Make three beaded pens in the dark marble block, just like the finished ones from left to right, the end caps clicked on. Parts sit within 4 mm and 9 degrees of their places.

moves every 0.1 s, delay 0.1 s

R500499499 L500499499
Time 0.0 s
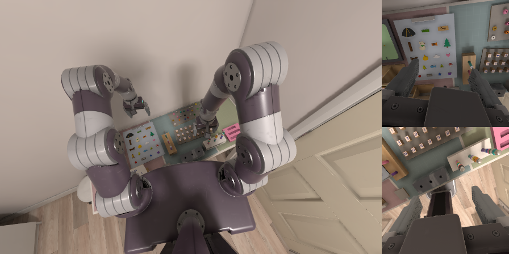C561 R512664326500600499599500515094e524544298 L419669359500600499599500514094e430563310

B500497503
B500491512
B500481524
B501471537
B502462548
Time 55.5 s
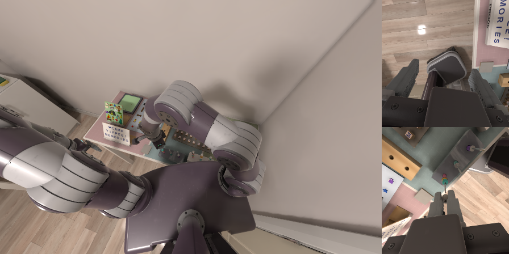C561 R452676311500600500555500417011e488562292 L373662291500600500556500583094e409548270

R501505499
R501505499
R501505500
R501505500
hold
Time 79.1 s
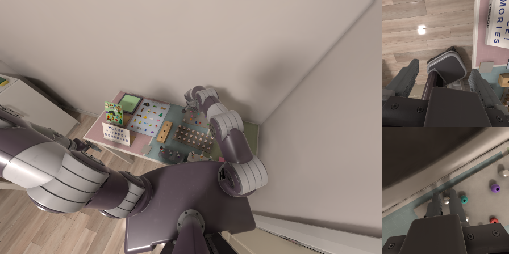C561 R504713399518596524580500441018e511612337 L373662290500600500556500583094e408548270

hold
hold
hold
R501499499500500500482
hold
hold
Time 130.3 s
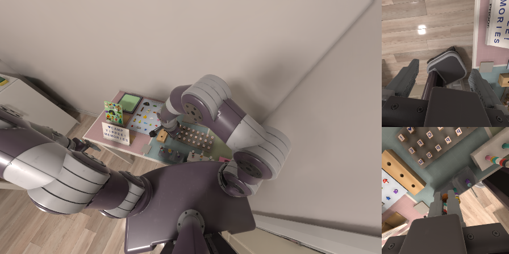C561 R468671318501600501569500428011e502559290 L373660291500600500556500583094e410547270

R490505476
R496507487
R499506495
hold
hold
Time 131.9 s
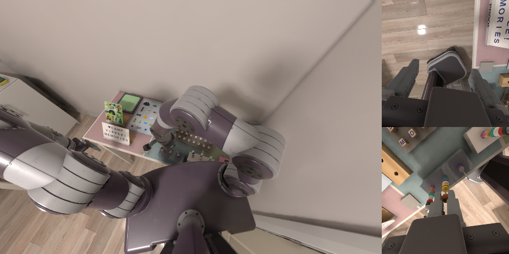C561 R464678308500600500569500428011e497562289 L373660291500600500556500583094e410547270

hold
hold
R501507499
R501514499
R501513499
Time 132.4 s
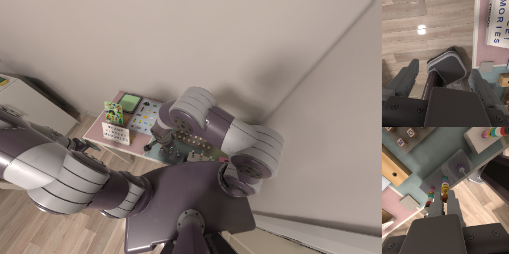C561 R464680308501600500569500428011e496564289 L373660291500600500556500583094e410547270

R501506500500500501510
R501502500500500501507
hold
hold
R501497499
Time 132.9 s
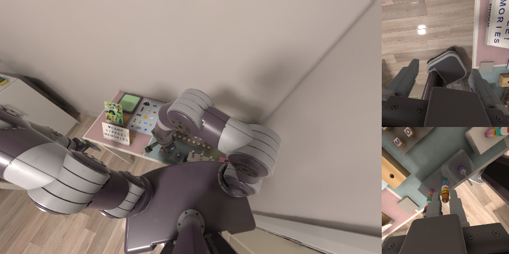C561 R464683308500600500569500428018e495566290 L373660291500600500556500583094e410547270

R501490499
R502480500
R503466505500501500500
R508459511500503499500
R515469527500506500500
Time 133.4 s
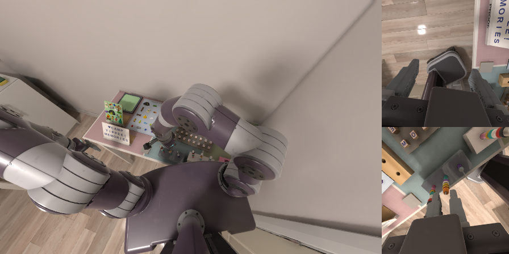C561 R465673310499600500568500427018e499561289 L373661291500600500556500583094e410547270

R523486542500510500500
R527497551500512499500
R528500553500512499500
R528500552501512499500
R529500551501512499500
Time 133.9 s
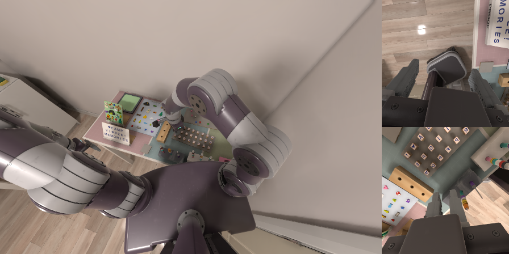C561 R476668332500600499554499416018e507558297 L373661291500600500556500583094e410547270

R529500551501512500500
R529501552501512500500
R528503552501512499500
R528507551501512499500
R527514549501511500500
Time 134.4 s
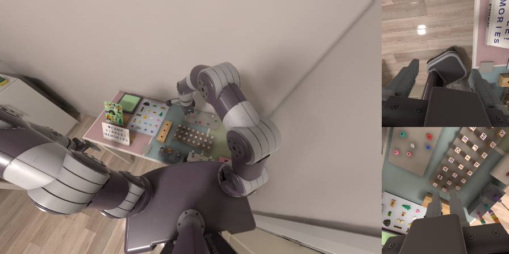C561 R490669361500600499533499406018e513566315 L373661291500600500556500583094e409547270

R526521547501511500500
R524531541501510500500
R520540536501509500500
R516547527502506500500
R512551520502504499500
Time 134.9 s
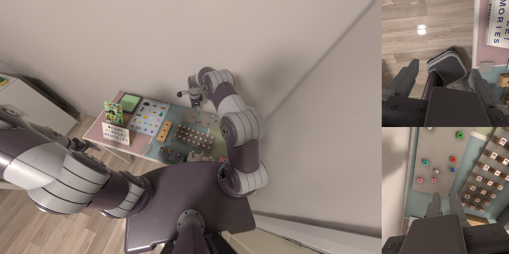C561 R500686381499600499518499402018e517585330 L373660290500600500556500583094e409547269

R508549511501503500500
R504542506501502500500
R502530502
R501519500
R501509500
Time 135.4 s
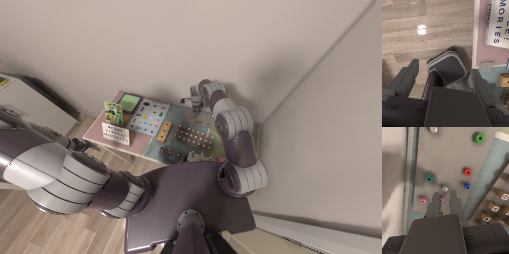C561 R502705384500600499515499401018e517601335 L373660290500600500556500583094e409547269

hold
hold
hold
R501507499
R501514499
R501517499
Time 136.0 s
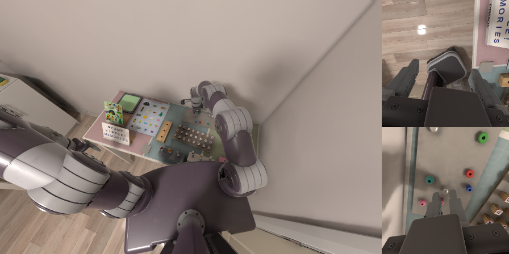C561 R502706385500600500515500401018e517602336 L373660291500600500556500583094e409547269

R501514499
R500509499
R500505499
hold
hold
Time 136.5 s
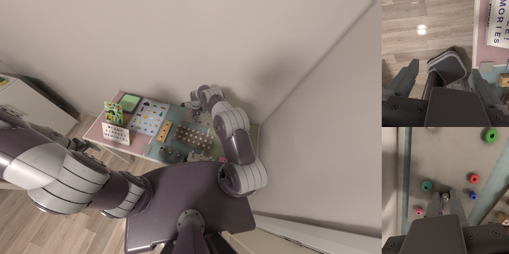C561 R502713384500600500515500401018e517608336 L373660290500600500556500583094e409547269

R501499499500500500482
hold
hold
hold
R501498500
R501490500
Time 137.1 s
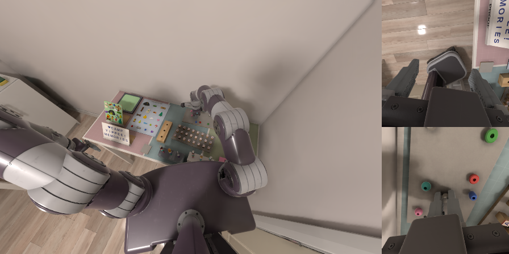C561 R502713384500600500515500401012e517608336 L373660290500600500556500583094e409547269

R501478499
R500462496
R498450493500499500500
R495444487
R491445480499498500500
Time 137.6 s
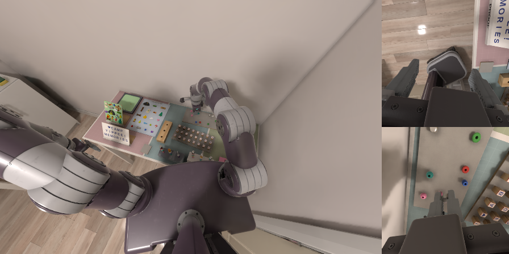C561 R502697383500600501516501401012e517595334 L373660290500600500556500583094e409547269

R487449472499496500500
R483456465499495500500
R480466457499495500500
R477475452499494500500
R475483448499493500500
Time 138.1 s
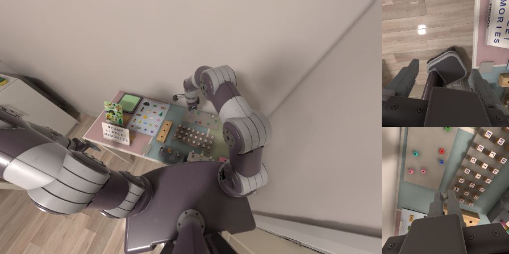C561 R492674364500600502524501403012e513569317 L373660291500600500556500583094e409547270

R475490446498493500500e490483468 Le500499500
R474496446498493500500
R474499446499493501500
R474499446499493501500
R474499445499493501500
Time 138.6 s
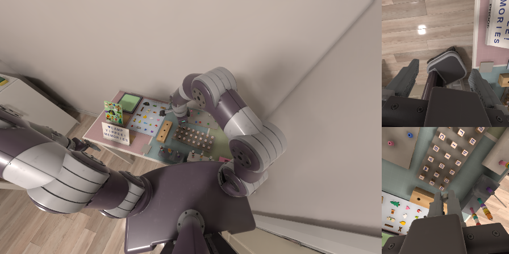C561 R480671340500600501535501406012e509562304 L373660291500600500556500583094e409547270

R474500445499493501500
R474500446499493501500
R477500451499494500500
R481500459499495500500
R488504473
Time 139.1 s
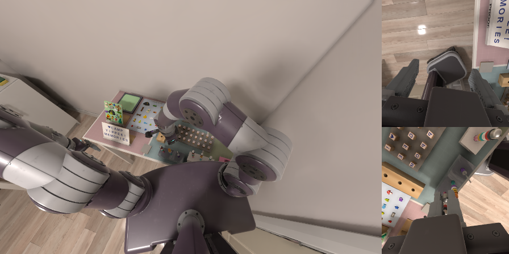C561 R467671312501600501547501412012e501558289 L373660291500600500556500583094e410547270

R494508486499499501500
R498507495499499501500
hold
hold
hold
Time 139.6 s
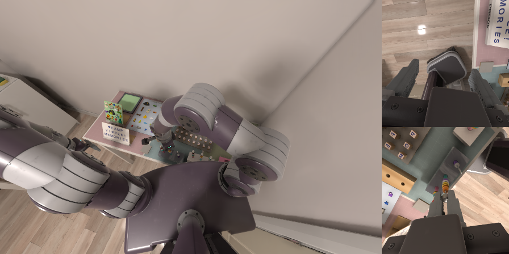C561 R465674309500600500548500412012e500560288 L373660291500600500556500583094e410547270

hold
R500501499
R499503498
R499504499
R500505499
R501505499
R501505499
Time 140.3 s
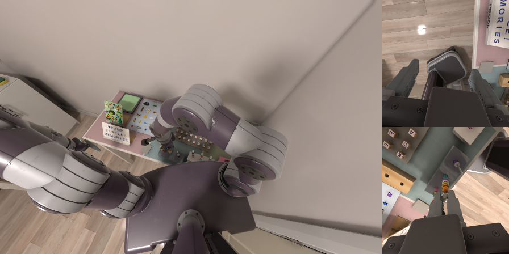C561 R464676308500600500548500412012e498561288 L373660291500600500556500583094e410547270

R501505500
R501505500
R501504500
hold
hold
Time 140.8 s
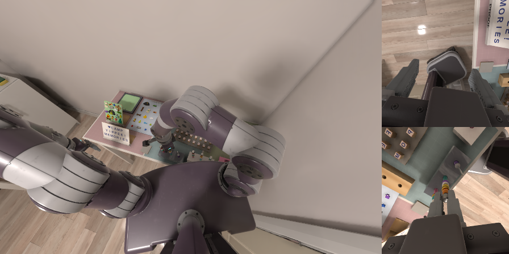C561 R464678308500600500548500412012e497563289 L373660291500600500556500583094e410547270

hold
R501500499
R501501499500500500510
R501501499500500500507
hold
hold
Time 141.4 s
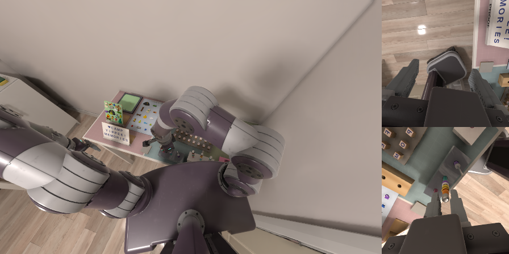C561 R464679308500600500548500412019e497563289 L373660291500600500556500583094e410547270

R501498500
R501490500
R502484500
R502487499
hold
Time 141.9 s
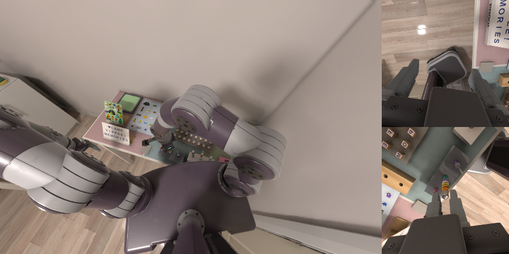C561 R464676308500600500548500412019e498561288 L373660291500600500556500583094e410547270

R501499499
R501500500500500500481
hold
hold
R501499499
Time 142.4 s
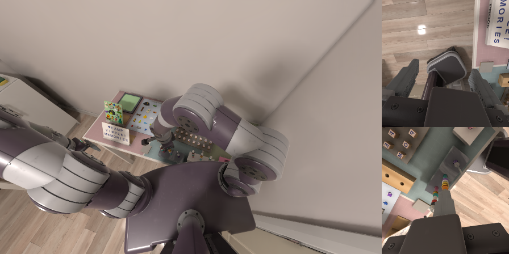C561 R464674308500600500548500412000e499560288 L373660291500600500556500583094e410547270

R501500499
R501504499
R501509499
R502511499
R502510499
R503511499
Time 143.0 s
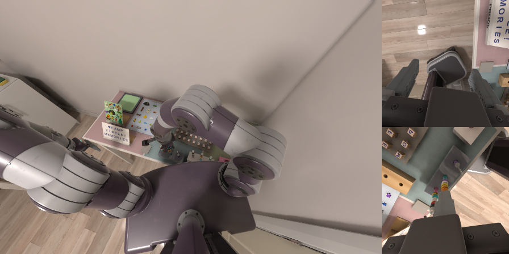C561 R464677308500600501548501412000e498562289 L373660291500600500556500583094e409547270

R503510499
hold
hold
R503502500
R503494501
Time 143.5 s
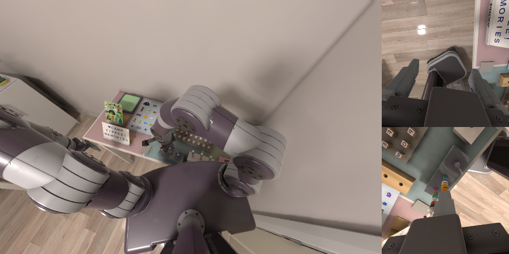C561 R464677308500600501548501412000e498561289 L373660291500600500556500583094e409547270

R503487505
R506482510500500500518
R516487523
R526494538
R531498547
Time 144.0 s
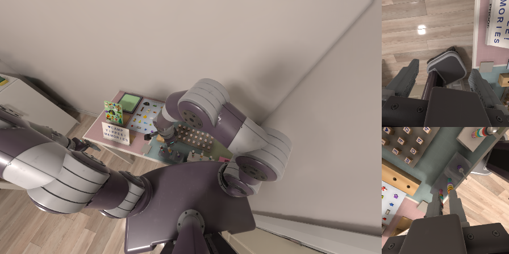C561 R470671318500600500548500412018e503558292 L373660291500600500556500583094e410547270

R532500550
R532500550
R532500550501500499500
R532500549
R532502548
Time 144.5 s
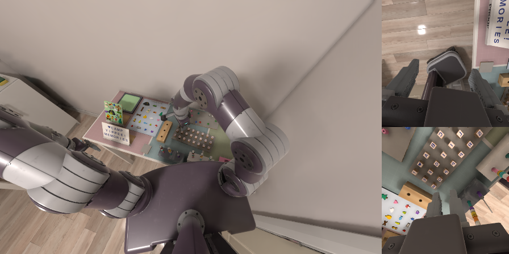C561 R484671340499600499548500412018e509560303 L373660291500600500556500583094e409547270

R532508548
R531515547
R529525543
R525534538
R520543529
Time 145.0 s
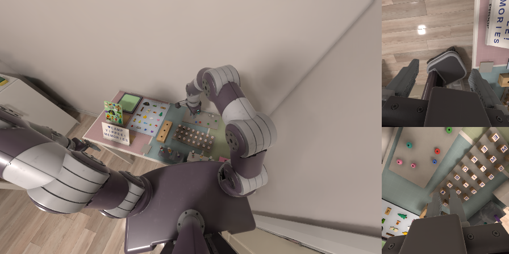C561 R499681366499600499548499412018e516574321 L373660291500600500556500583094e409547270

R515548521
R509547513
R505542507
R502530503
R501518500
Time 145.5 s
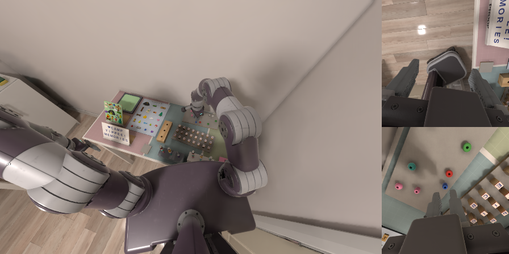C561 R504702372500600499548499412018e517590330 L373660290500600500556500583094e409547269

R500508499
hold
hold
R501499500
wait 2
R501507500
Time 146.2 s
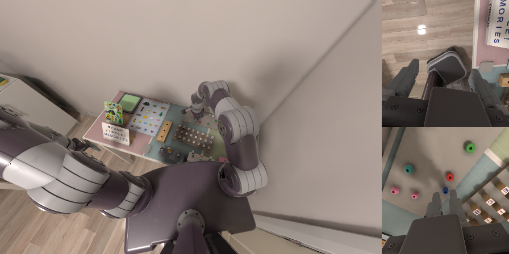C561 R503705373500600500548500412018e517594331 L373660291500600500556500583094e409547269

R501514500
R502516499
R501513499
R501509499
R501505499
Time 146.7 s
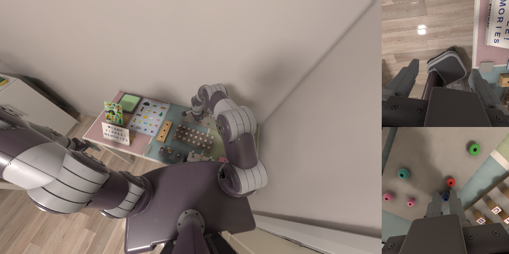C561 R504712372500600500548500412018e517599332 L373660291500600500556500583094e409547269

R501502500
hold
hold
R501499499500500500482
hold
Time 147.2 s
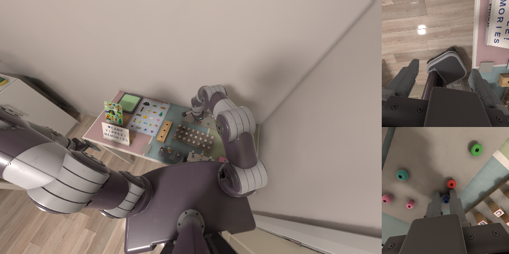C561 R504713373500600500548500412012e517600332 L373660291500600500556500583094e409547269

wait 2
R501498499
R501490499
R500478498
R499462497
R498450493
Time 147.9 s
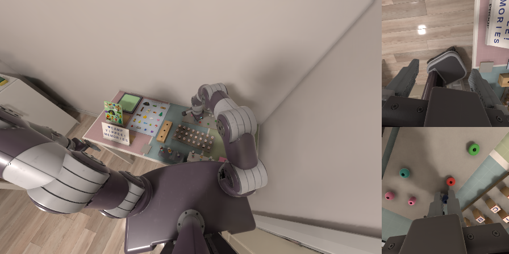C561 R504709372500600500548501412012e517596331 L373660290500600500556500583094e409547269

R496444487
R493445480
R490450471499499500500
R486457463499498500500e497463466 Le500499500
R483466455
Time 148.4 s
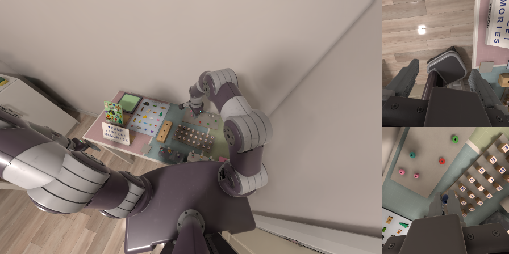C561 R500681363500600501549501413012e517569317 L373660291500600500556500583094e409547270

R481475450499498500500
R479484446499498500500
R478491444498498500500
R478496444498498500500
R478498444499498501500
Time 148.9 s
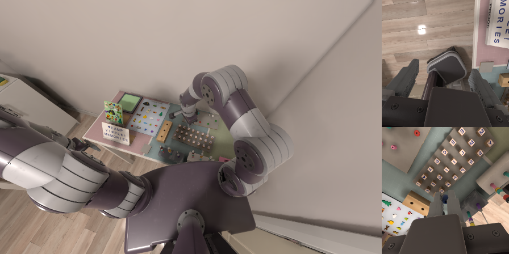C561 R489671337500600501552501414012e513558299 L373660291500600500556500583094e409547270

R478500443499498501500
R479500444499498501500
R481500449499498501500
R484501457
R489505472498499501500
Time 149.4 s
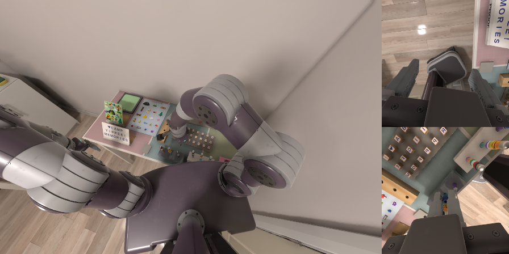C561 R480671313500600501554501416012e509555288 L373660291500600500556500583094e409547270

R495508486
R499506495
R500502498
hold
hold
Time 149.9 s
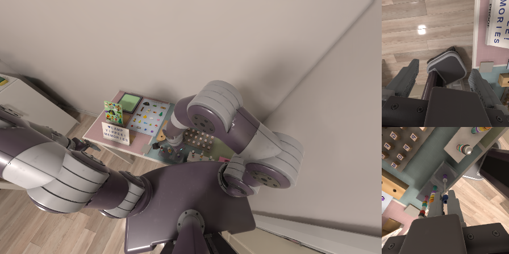C561 R477673305500600500555500417012e507556285 L373660291500600500556500583094e409547270

hold
R500501500
R500503501
R500505501
R501506500
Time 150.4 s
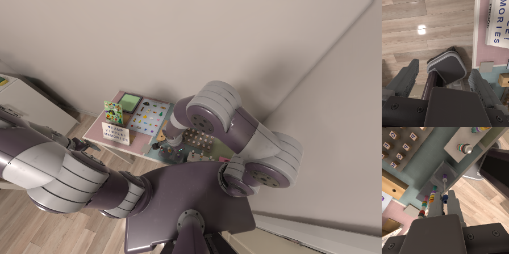C561 R476674305500600500555500417012e506556286 L373660291500600500556500583094e409547270

R501505499
R501505499
R501505500
R501506500
R501505499
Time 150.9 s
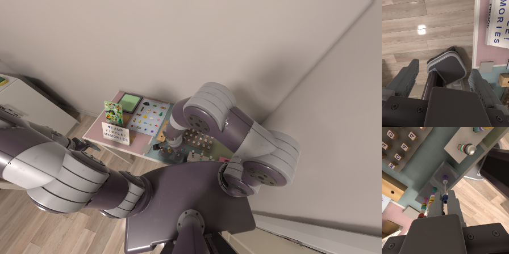C561 R476677305500600500555500417012e504558287 L373660291500600500556500583094e409547270

hold
hold
R501499500
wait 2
R501514499
R501529499
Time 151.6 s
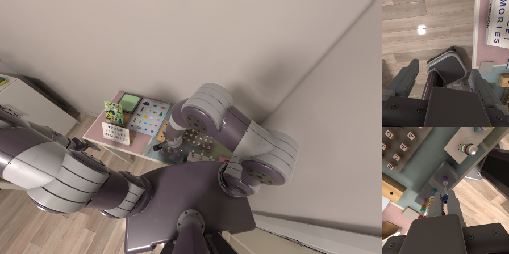C561 R476679305500600500555500417012e503561288 L373660291500600500556500583094e409547270

R501536499
R501533500
R501522500
R502510499501500500510
R501502499
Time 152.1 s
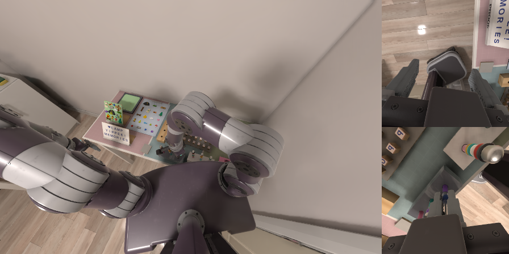C561 R476693305500600500555500417012e496570292 L373660291500600500556500583094e410547270

R501500499
hold
R501498500
R501490500
R501479499
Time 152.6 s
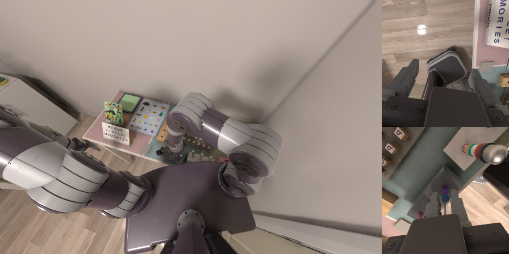C561 R476693305500600500555500417022e497570292 L373660291500600500556500583094e410547270

R501463499
R501450500
R502444504500499500500
R504447511500498499500
R508462528500495498500
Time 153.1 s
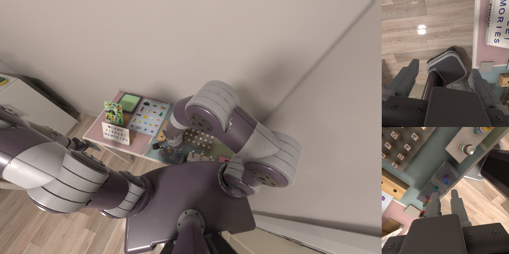C561 R476672306499600501556501417022e506557286 L373660291500600500556500583094e409547270

R511479546501491497500
R513492556502489497500
R514498559502489497500
R515499559503489497500
R515499559503490497500
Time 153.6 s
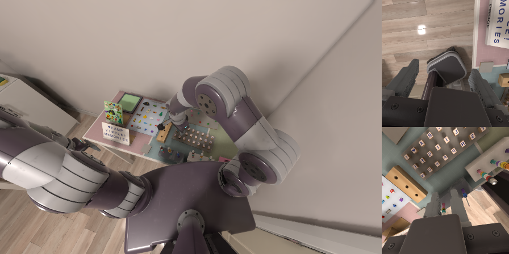C561 R482664330503600502568500427022e511554293 L373660291500600500556500583094e409547270

R515499559503490497500
R514500559504489497500
R514501559504489497500
R514501558504489498500
R514505558504489498500
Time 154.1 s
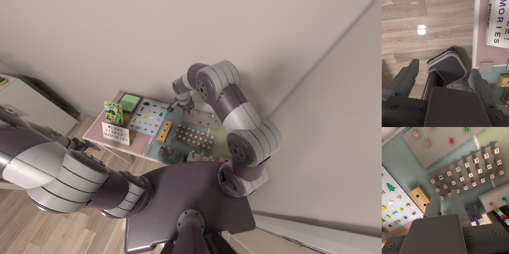C561 R488664360506600507581499441022e511561309 L373660291500600500556500583094e409547270

R514510557504489498500
R514518555503490498500
R512525552503490499500
R511535545504492499500
R509543537504493499500
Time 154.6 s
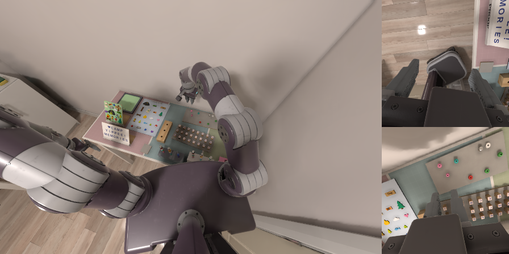C561 R493672388506599512590500457022e512576325 L373660291500600500556500583094e409547270

R507550527503494499500
R506553520502496500500
R504551512502498500500
R502544506
R501532501
